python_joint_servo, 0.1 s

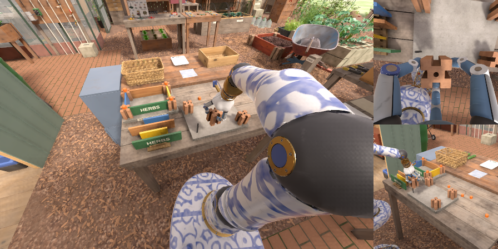R joints 11 -6 1 117 11 53 87, 446 -26 200, 30 10 -95, -18 -97 -16, 52, tips 0 -38 146, 33 20 147, -22 13 145. Torso joints 482. Base. Camera 17 146 642, 64 -5 -77, -7 -100 0
arm.servo_j([0.186, -0.106, 0.021, 2.043, 0.186, 0.930, 1.518])
arm.gripper.move(0.052)
arm.move_thumb(0.000, -0.038, 0.146)
arm.move_index(0.033, 0.020, 0.147)
arm.move_middle(-0.022, 0.013, 0.145)
torso.move(0.482)
base.move(0.000, 0.000, 0.000)

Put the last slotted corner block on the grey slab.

arm.servo_j([0.186, -0.108, 0.022, 2.041, 0.185, 0.933, 1.519])
arm.gripper.move(0.037)
arm.move_thumb(0.001, -0.013, 0.138)
arm.move_index(0.009, -0.008, 0.132)
arm.move_middle(-0.018, 0.010, 0.143)
base.move(-0.005, 0.030, -0.031)
